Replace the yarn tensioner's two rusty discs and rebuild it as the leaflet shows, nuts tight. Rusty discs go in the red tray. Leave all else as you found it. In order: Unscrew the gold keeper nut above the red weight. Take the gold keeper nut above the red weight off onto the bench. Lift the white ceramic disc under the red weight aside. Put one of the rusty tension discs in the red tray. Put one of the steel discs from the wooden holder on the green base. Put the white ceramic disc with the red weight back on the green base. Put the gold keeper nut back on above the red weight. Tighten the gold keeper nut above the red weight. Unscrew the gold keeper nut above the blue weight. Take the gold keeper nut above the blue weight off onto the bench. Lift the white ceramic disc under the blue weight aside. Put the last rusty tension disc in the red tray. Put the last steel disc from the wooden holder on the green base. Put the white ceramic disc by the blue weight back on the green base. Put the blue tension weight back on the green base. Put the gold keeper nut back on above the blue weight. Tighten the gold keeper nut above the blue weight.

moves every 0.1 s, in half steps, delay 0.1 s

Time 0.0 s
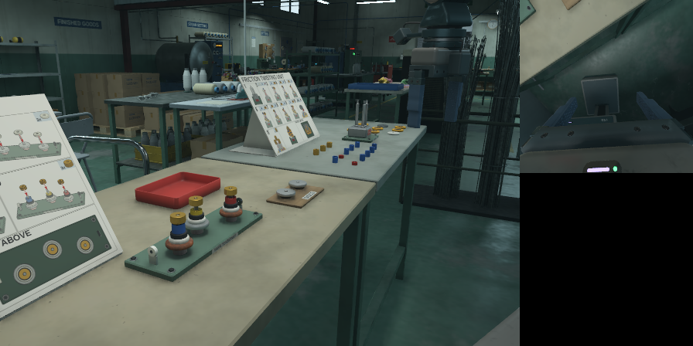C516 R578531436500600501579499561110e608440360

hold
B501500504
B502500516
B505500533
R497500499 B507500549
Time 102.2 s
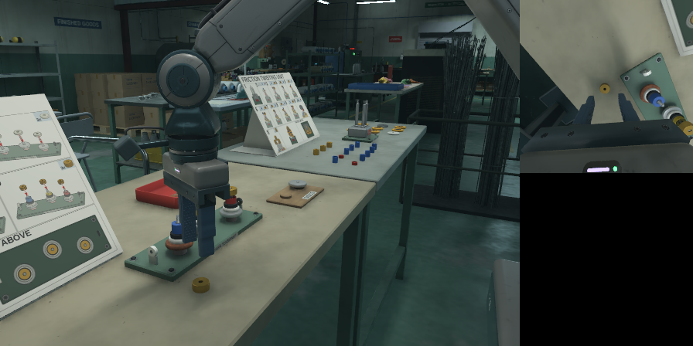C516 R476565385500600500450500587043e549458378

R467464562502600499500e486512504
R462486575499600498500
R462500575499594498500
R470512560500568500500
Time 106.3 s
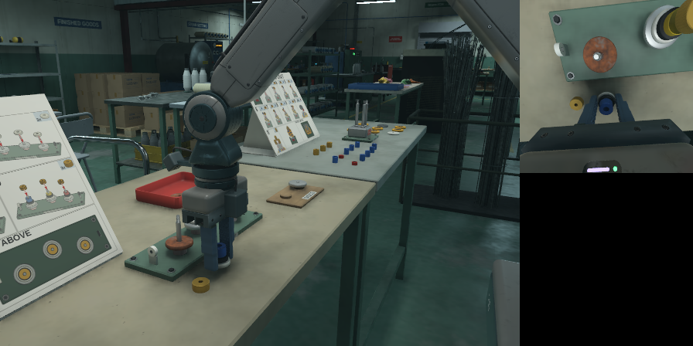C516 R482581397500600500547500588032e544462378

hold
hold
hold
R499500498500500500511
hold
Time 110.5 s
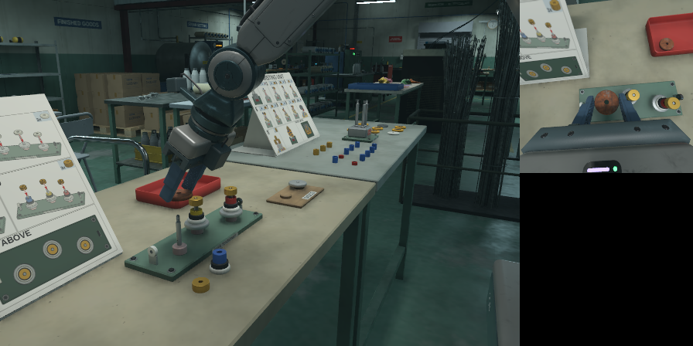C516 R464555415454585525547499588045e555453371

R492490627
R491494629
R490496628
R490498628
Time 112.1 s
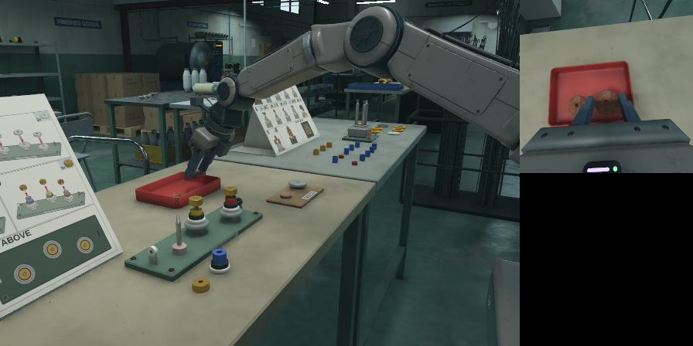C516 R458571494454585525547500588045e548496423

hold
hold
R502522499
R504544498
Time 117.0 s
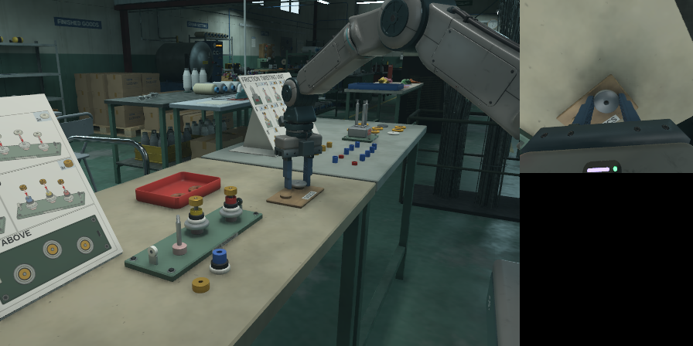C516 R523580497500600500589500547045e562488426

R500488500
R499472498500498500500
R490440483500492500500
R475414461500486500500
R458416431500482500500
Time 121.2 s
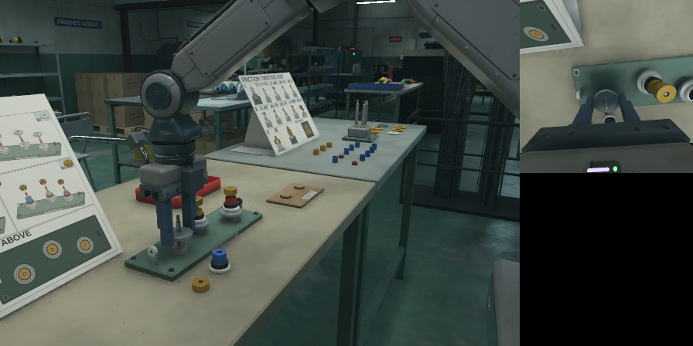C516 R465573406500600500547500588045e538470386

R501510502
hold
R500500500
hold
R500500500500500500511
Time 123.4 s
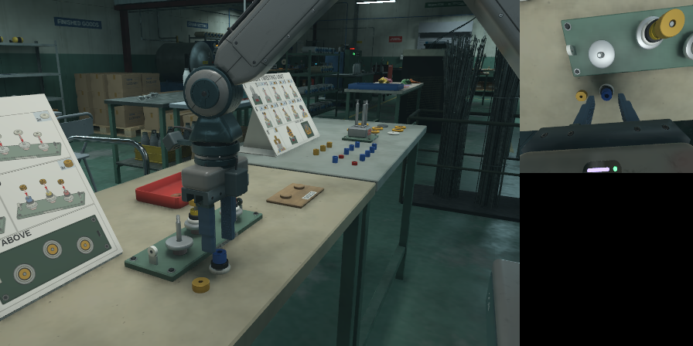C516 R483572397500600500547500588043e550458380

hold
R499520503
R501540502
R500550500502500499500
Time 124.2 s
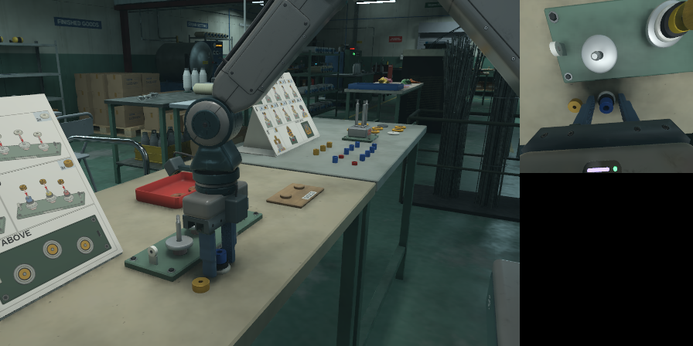C516 R483582397500600500547500588043e545463382

hold
R500500500500500500497
hold
R500500500500500500465
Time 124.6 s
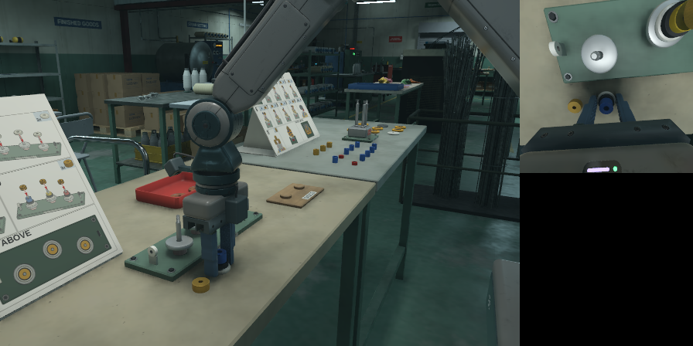C516 R483582397500600500547500588035e544463382

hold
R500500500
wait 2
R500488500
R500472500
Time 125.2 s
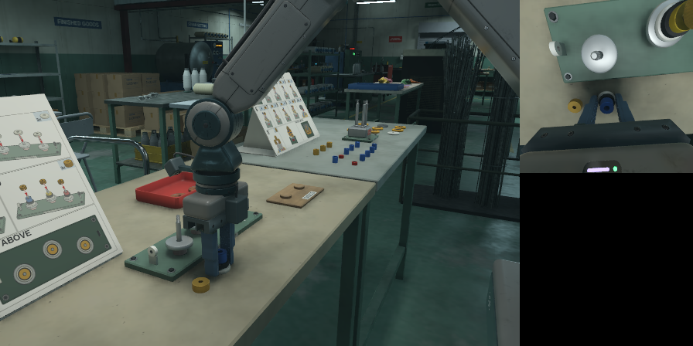C516 R483582397500600500547500588032e544463382

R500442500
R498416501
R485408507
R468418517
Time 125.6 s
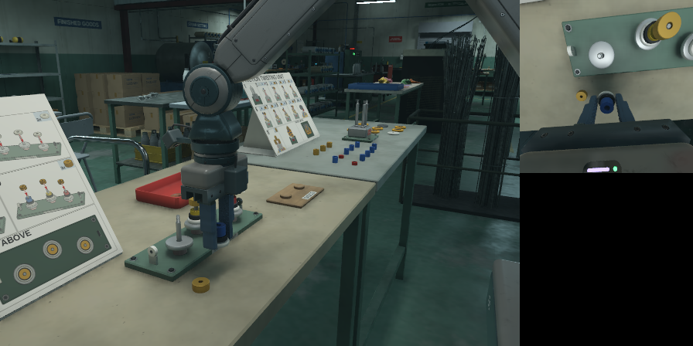C516 R482568397500600500547500588034e550458380

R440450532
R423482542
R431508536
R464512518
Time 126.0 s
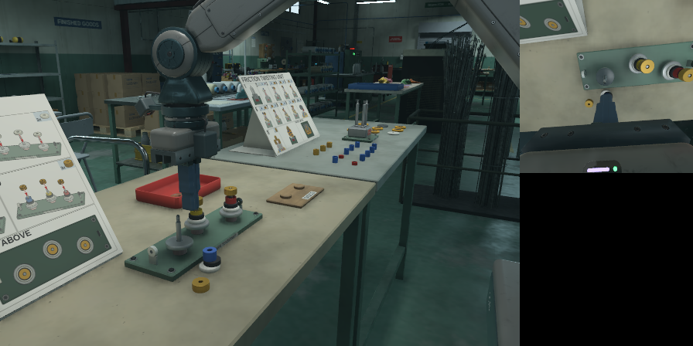C516 R469559404501600500547500588000e547461381

hold
hold
R519502489
R539508480500500500538
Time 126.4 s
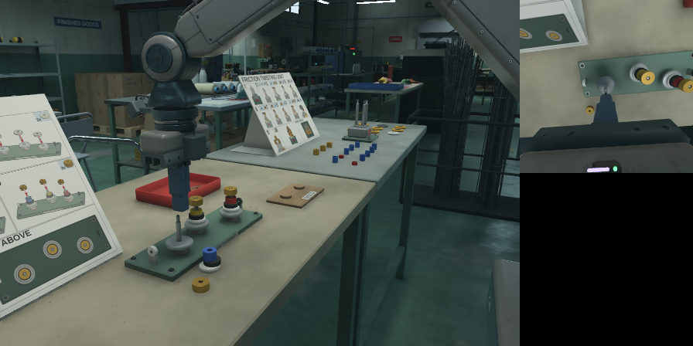C516 R467561405500600500547500588000e543464383

R553524471
R555544471
R539550480
R517542490
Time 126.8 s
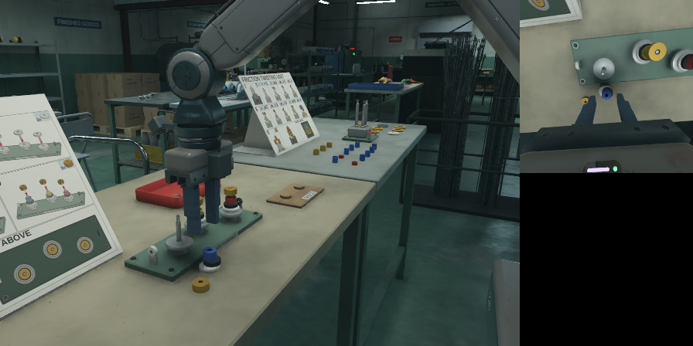C516 R478567399500600500547500588038e548460381

R504526498
hold
R502500499
hold
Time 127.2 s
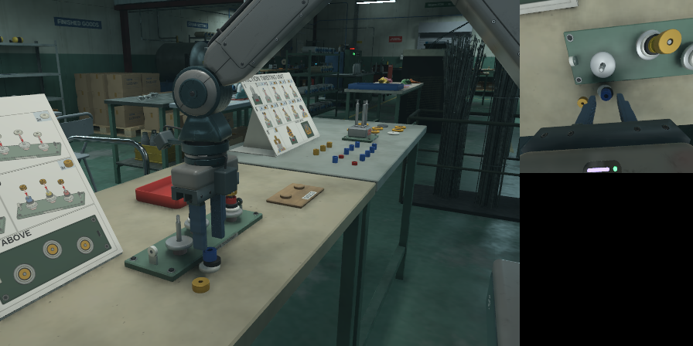C516 R479572399500600500547500588038e547461381

R500504500
R500520500
R500538500500500500488
R500532500
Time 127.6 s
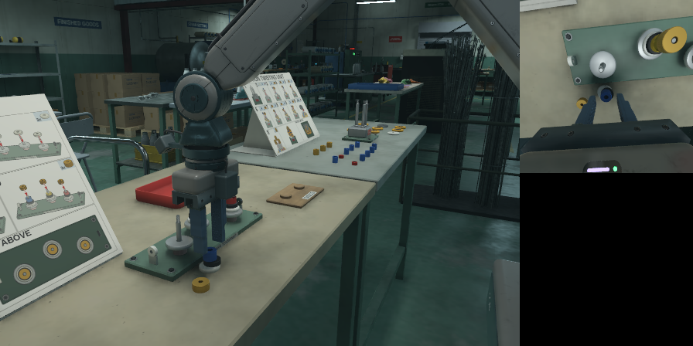C516 R479575399500600500547500588037e546461381

R500512500
hold
R500500500500500500474
hold
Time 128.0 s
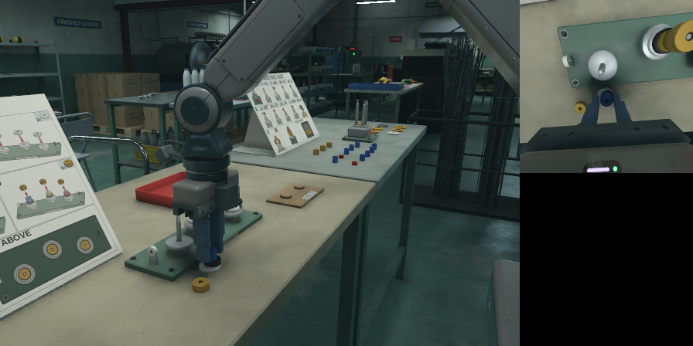C516 R479578399500600500547500588021e544463382

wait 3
R503498501
hold
R504498500
R504500500
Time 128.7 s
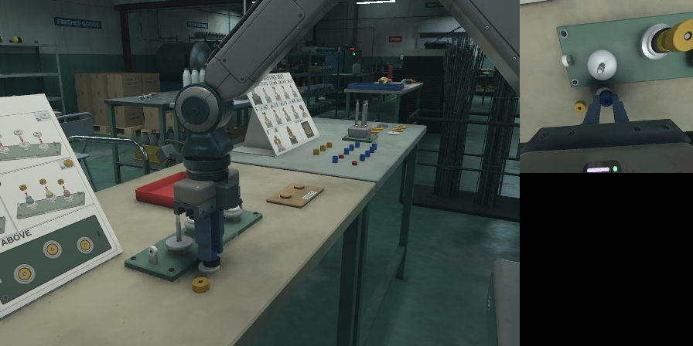C516 R479577399500600500547500588021e545463382

R503502501
R500502500
hold
hold
R500502500500500500515
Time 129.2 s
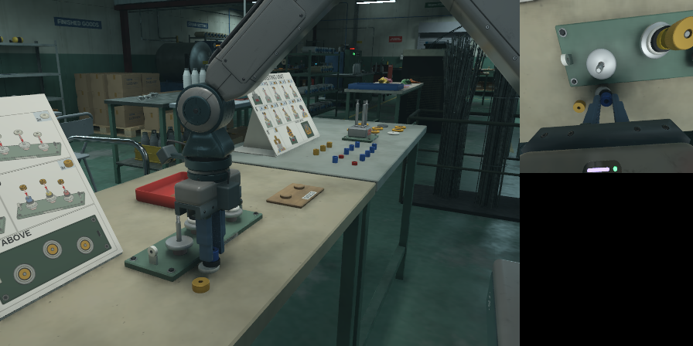C516 R480578399500600500547500588021e545463382

hold
hold
hold
R500502500
R500508500
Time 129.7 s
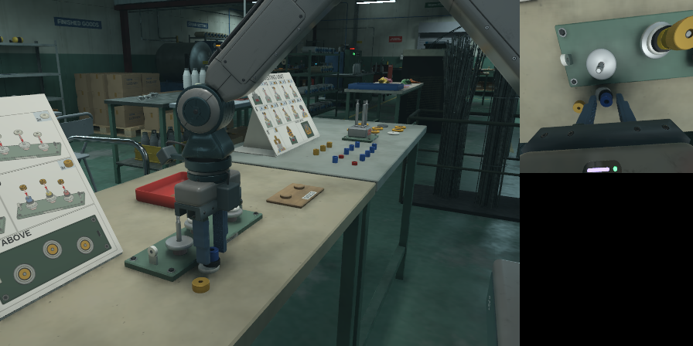C516 R480578399500600500547500588036e545463382

R500510500500500500496
R500510500
R500508500
hold
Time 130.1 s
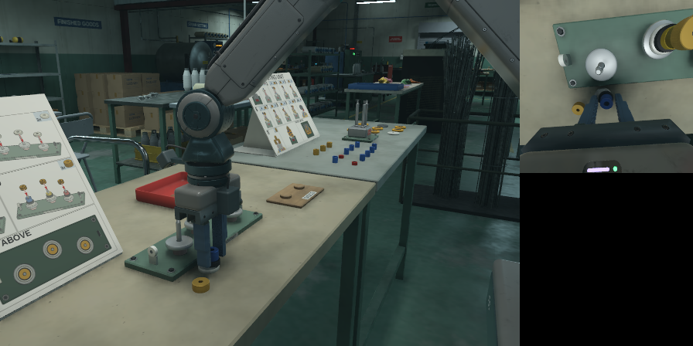C516 R480580399500600500547500588032e544463382

hold
R502498499500500500496
hold
R500500500
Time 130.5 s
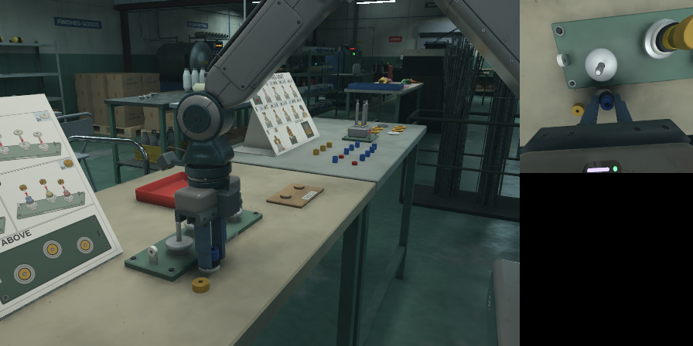C516 R480580399500600500547500588028e543464382

R500500500501500502490
R500500500500500500490
R500500500500500500490
R498500501498500501490
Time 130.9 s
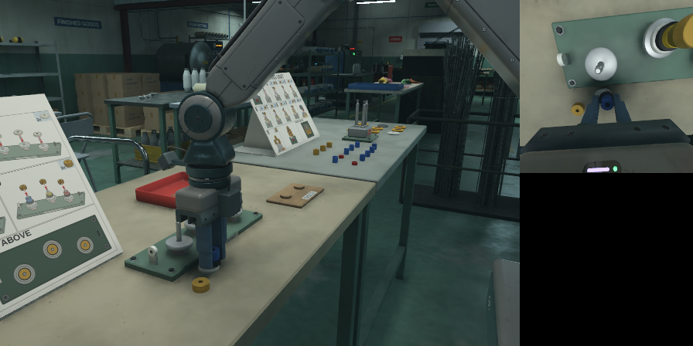C516 R480580398500600500547500588025e544464382

R500500500500500500490
R501500502500500500500
hold
hold
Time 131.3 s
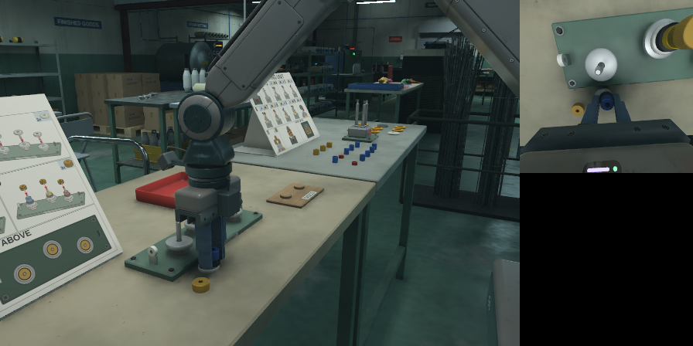C516 R480580399500600500547500588025e544464382

R500500500
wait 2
R500498500
R499496498
R496496495
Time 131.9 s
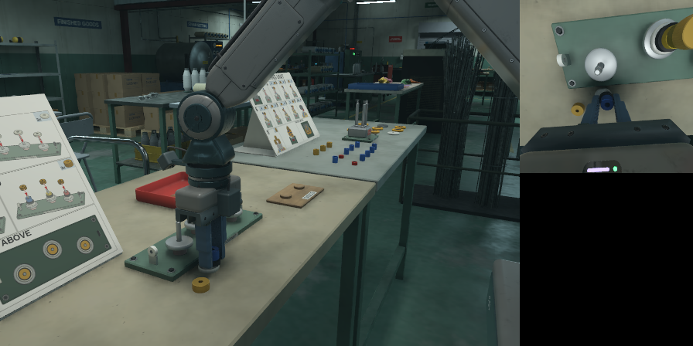C516 R480580399500600500547500588025e544464382

R492498493
R493502494
R497504499
hold
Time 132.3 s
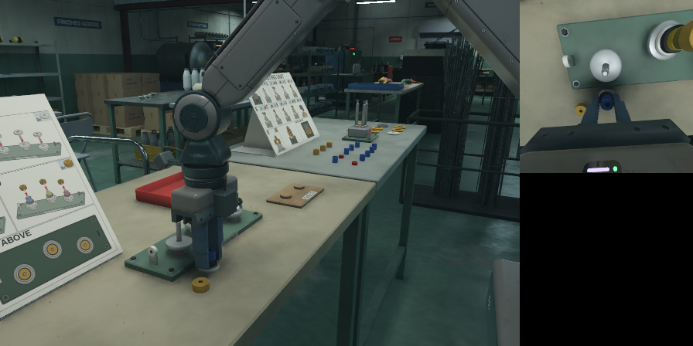C516 R478580397500600500547500588025e543464382

hold
R500500500500500500518
hold
hold
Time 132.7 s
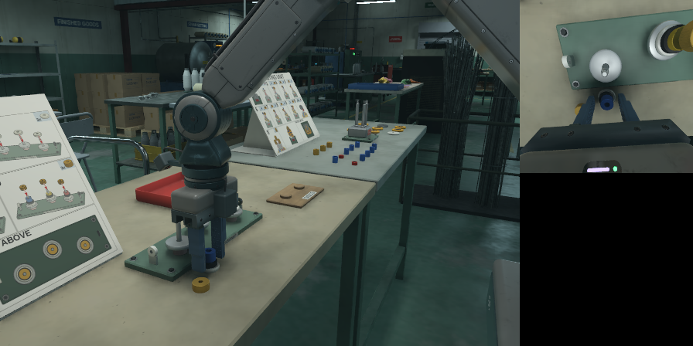C516 R479580398500600500547500588042e543464382

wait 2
R500504500
R501508502500500500495
R501510502
R501508502
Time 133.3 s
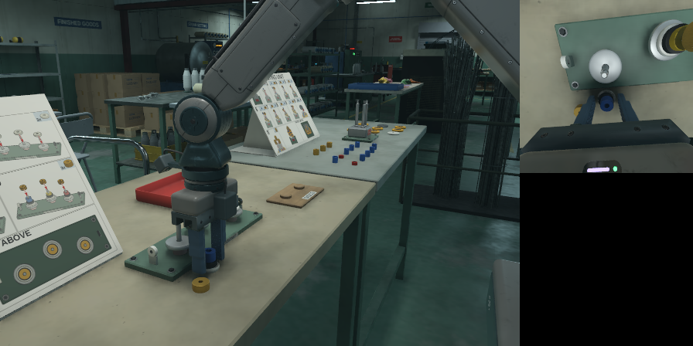C516 R479581398500600500547500588038e543464382

R500506500
hold
hold
R500498500500500500496
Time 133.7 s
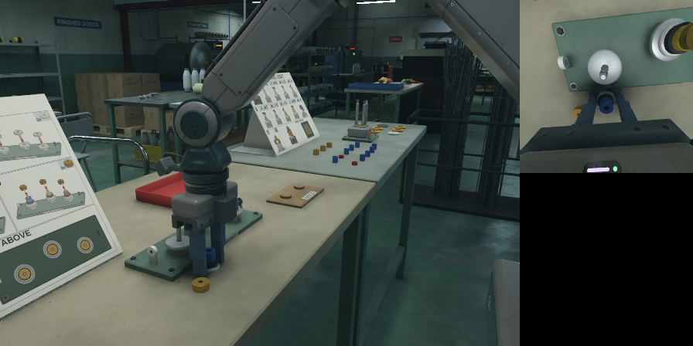C516 R479582398500600500547500588038e542465382

hold
R500500500
R500500500500500500466
hold
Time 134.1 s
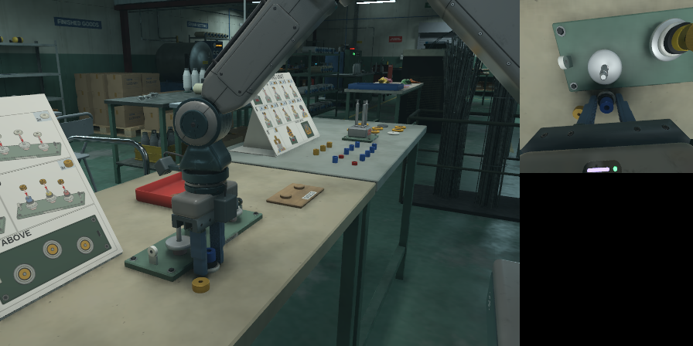C516 R479582398500600500547500588033e542465382

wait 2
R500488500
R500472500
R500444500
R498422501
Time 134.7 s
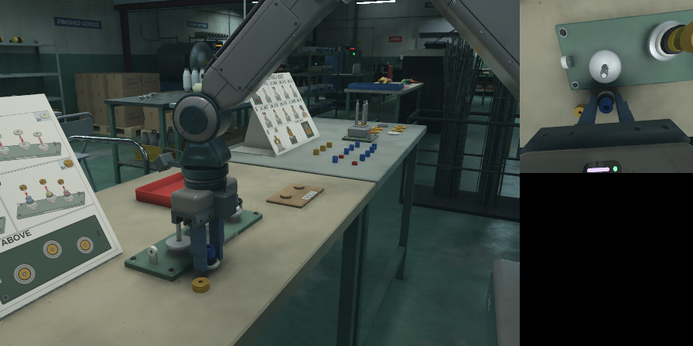C516 R478580398500600500547500588032e543464382

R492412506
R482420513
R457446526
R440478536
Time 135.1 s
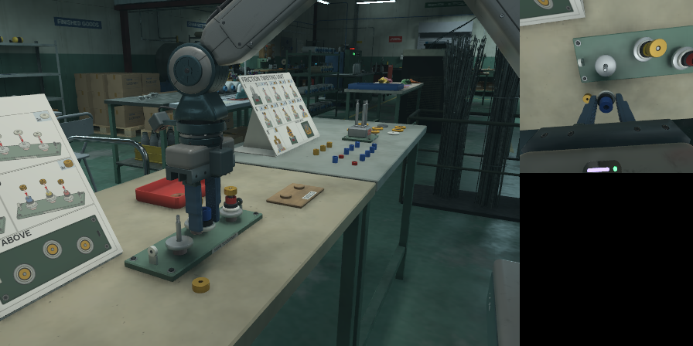C516 R477563399500600500547500588034e549459379

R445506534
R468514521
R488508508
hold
